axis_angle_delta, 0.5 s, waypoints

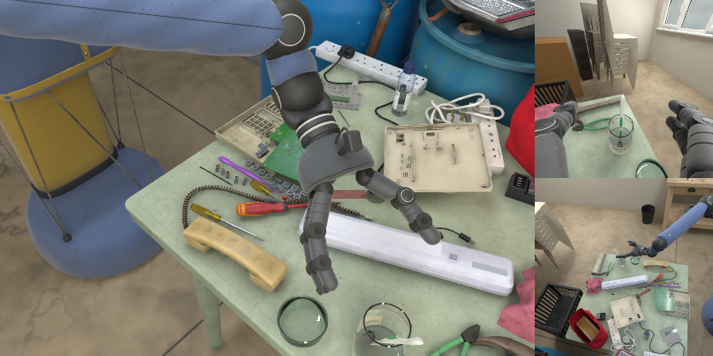R 1142 -47 227, 84 -33 -44, -37 -93 -2, 148, tips 0 -87 177, 15 83 178, -15 84 178. Camera 1288 -408 754, -48 50 -72, 73 69 -1

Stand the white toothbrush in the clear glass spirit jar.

position: -1.9 0.8 3.4; rotation: 0.38 0.92 -0.04 5.6; gripper: 15.2; thumb: 0.0 -0.5 0.0; index: 0.0 0.7 -0.1; middle: 0.0 0.7 -0.1
